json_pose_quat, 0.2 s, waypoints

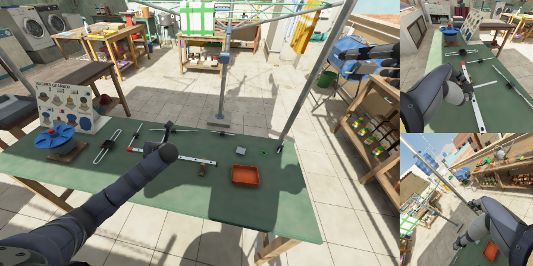R 460 -210 634, 81 48 -33, 48 -87 -11, 96, tips 15 -12 123, 21 106 124, 4 106 125, -13 107 122, -28 104 102. L 575 301 163, 64 4 -77, 5 -100 -1, 10, tips 15 -29 124, 15 -63 125, 7 -45 63, -10 -43 56, -22 -41 51. Base. Camera 131 16 720, 71 14 -69, 20 -98 0
{"right": {"position": [0.460, -0.210, 0.634], "rotation": [0.186, -0.796, -0.171, -0.550], "gripper": 0.096, "thumb": [0.015, -0.012, 0.123], "index": [0.021, 0.106, 0.124], "middle": [0.004, 0.106, 0.125], "ring": [-0.013, 0.107, 0.122], "little": [-0.028, 0.104, 0.102]}, "left": {"position": [0.575, 0.301, 0.163], "rotation": [0.012, -0.940, -0.025, -0.341], "gripper": 0.010, "thumb": [0.015, -0.029, 0.124], "index": [0.015, -0.063, 0.125], "middle": [0.007, -0.045, 0.063], "ring": [-0.010, -0.043, 0.056], "little": [-0.022, -0.041, 0.051]}, "base": [0.000, 0.000, 0.000]}

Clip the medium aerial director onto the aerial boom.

{"left": {"position": [0.591, 0.254, 0.152], "rotation": [0.002, -0.940, -0.010, -0.341], "gripper": 0.000, "thumb": [0.017, -0.044, 0.120], "index": [0.018, -0.049, 0.121], "ring": [-0.010, -0.044, 0.055], "little": [-0.021, -0.041, 0.051]}}
